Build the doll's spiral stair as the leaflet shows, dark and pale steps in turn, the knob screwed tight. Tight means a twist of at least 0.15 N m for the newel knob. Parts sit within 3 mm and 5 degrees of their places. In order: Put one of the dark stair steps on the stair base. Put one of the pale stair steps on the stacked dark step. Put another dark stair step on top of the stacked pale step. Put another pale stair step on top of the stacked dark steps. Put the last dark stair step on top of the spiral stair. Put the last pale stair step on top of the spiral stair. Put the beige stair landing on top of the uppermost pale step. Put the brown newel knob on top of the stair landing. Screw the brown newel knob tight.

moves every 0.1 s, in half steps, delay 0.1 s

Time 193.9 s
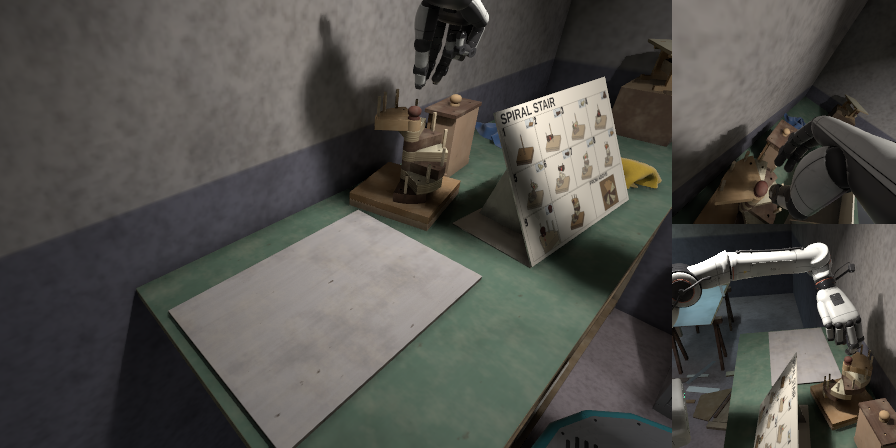C535 R552552457487599511559498581036t521538677i534595678m509596678r486557591l469556580e633492366

R562454447514500517500m500501500l500500502
R564452443514500517500l501500502
R566450441516500515500l501500503
R558456448513500512500
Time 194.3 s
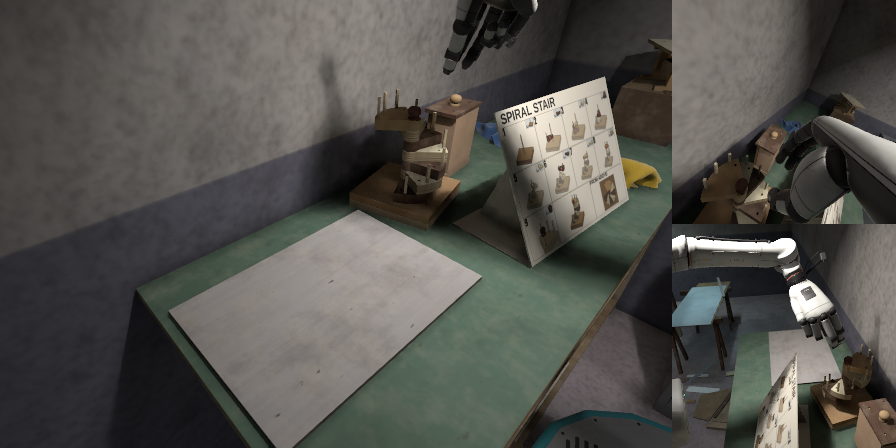C535 R564542447474594522559497581042t521535676i534598678m509598678r486558594l469556582e655477351

R535476470506502508500
R512494492
hold
hold
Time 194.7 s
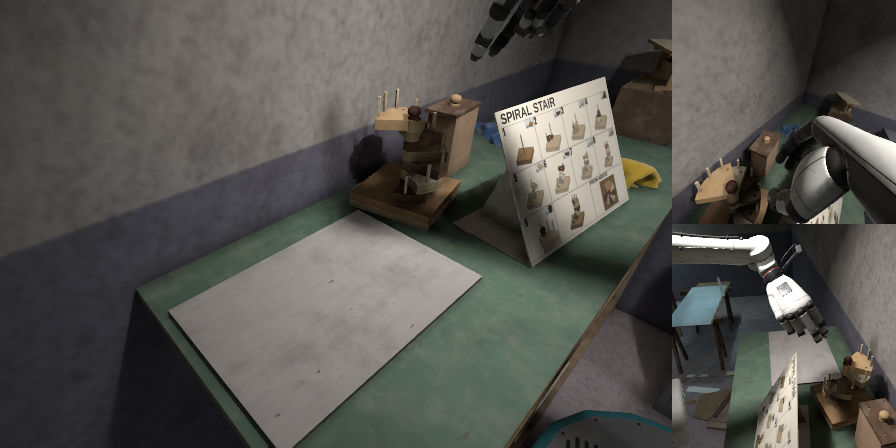C535 R572535440468590529560496580042t521535676i534598678m509598678r486557594l470556584e668474343

hold
R502498499
hold
hold
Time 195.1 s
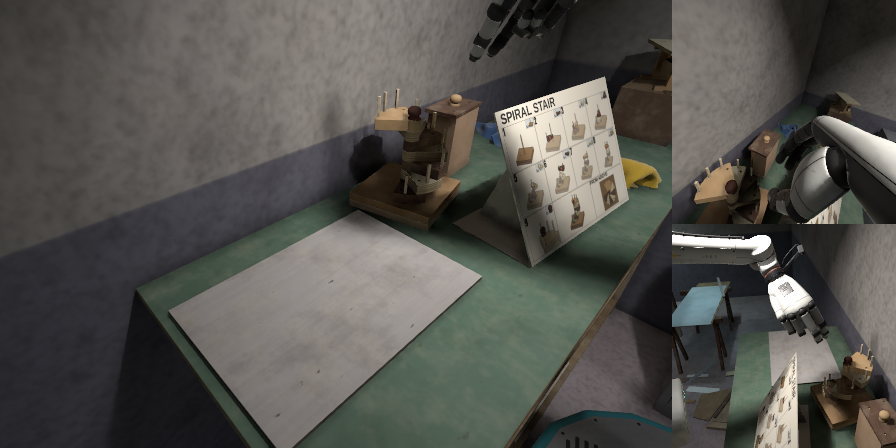C535 R572536440468590529560496580042t521535676i534598678m509598678r486557594l470556584e667474344

hold
hold
hold
hold
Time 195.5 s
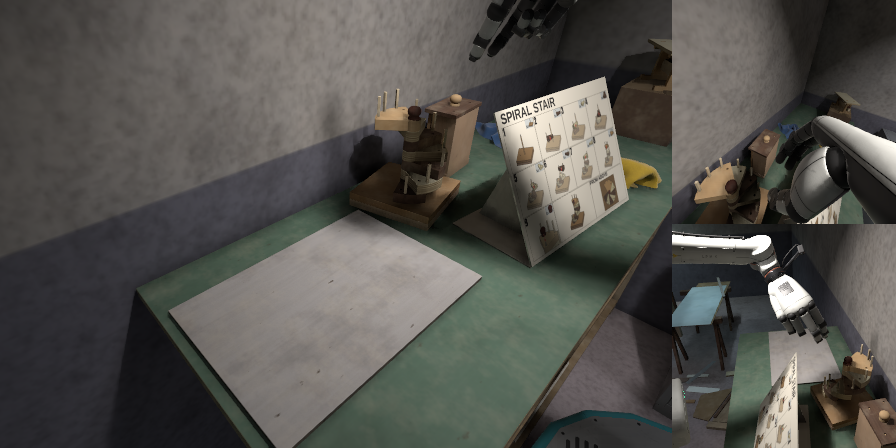C535 R572536440468591528560496580042t521535676i534598678m509598678r486557594l470556584e667474344

hold
hold
hold
hold
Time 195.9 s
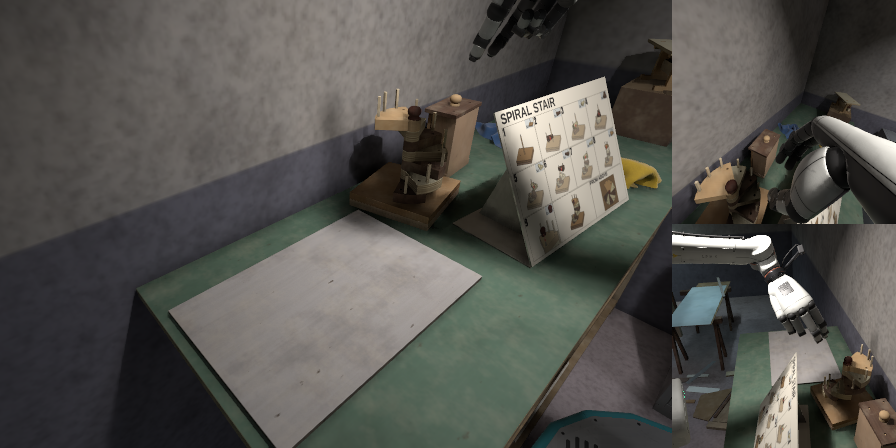C535 R572536440468591528560496580042t521535676i534598678m509598678r486557594l470556584e667474344

done
